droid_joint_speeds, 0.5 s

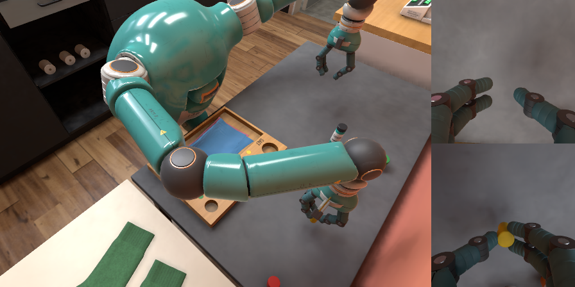R joints 122 47 -73 70 93 -95 -129, 628 -107 58, 0 -1 -100, -100 1 0, 9, tips 0 -13 144, 12 13 146, -12 13 146. L joints 142 100 -89 123 -67 95 53, 419 300 145, 0 0 -100, 100 0 0, 24, tips 0 21 146, 12 -20 147, -12 -20 147. Torso joints 295. Base. Camera 613 -461 654, -41 46 -79, 74 68 1

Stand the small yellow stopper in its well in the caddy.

[0.07, 0.24, 0.03, 0.97, 0.20, 0.02, 0.76, 1.00, 0.000, 0.000, 0.000, 0.000, 0.000, -0.002, 0.000, 0.000, 0.000, 0.00, 0.00, 0.00, 0.00, 0.00, 0.00, 0.00, 0.81, 0.000, 0.000, 0.000, 0.000, 0.000, 0.000, 0.000, 0.000, 0.000, -0.001, 0.000, 0.000, 0.000]
